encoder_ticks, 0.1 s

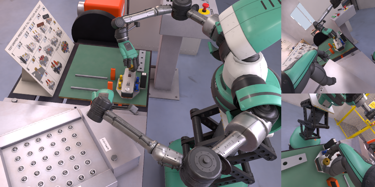R joints 103 54 -99 82 129 -90 -102, 488 -240 90, 1 0 -100, -61 79 0, 31, tips 15 24 124, 24 70 126, 7 70 126, -10 40 66, -22 39 60. L joints 100 47 -84 81 130 -68 -60, 561 117 178, 1 -21 -98, -4 98 -21, 67, tips 15 -6 125, 24 -88 126, 6 -88 125, -10 -40 66, -21 -39 59. Torso joints 200. Base. Camera 480 752 951, -4 -68 -73, -100 -2 7
3222,2659,924,2976,3514,1018,888,31,15,24,124,24,70,126,7,70,126,-10,40,66,-22,39,60,3182,2588,1097,2973,3524,1279,1363,67,15,-6,125,24,-88,126,6,-88,125,-10,-40,66,-21,-39,59,200,0,0,2048

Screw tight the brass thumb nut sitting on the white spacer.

3228,2569,911,2908,3474,879,678,21,15,29,124,24,64,126,6,64,126,-10,40,66,-21,39,59,3182,2589,1097,2974,3524,1279,1364,68,15,-6,125,24,-88,126,6,-88,125,-10,-40,65,-21,-39,59,200,0,0,2048
